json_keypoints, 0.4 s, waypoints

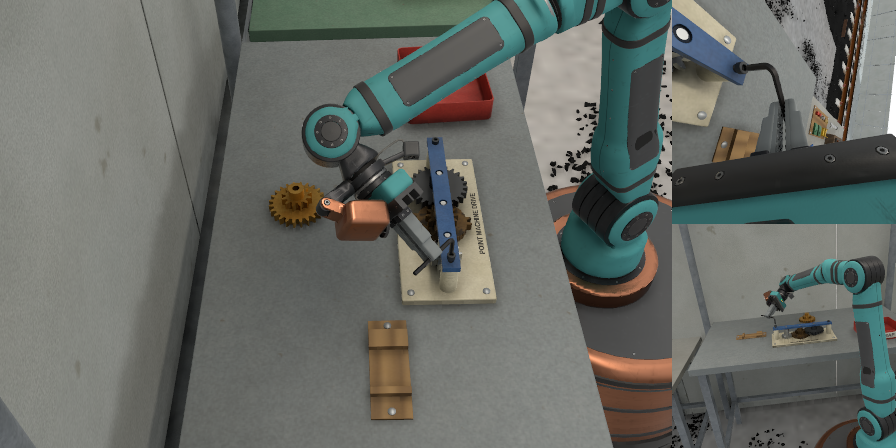R 456 473 135, -70 49 -52, -43 30 85, 5. Camera 469 1198 971, 11 -67 -73, -99 -13 -4
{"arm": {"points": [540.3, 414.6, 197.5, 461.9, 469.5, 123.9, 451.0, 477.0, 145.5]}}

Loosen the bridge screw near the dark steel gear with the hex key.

{"arm": {"points": [536.0, 398.2, 214.5, 461.7, 456.6, 139.9, 453.3, 463.8, 156.6]}}
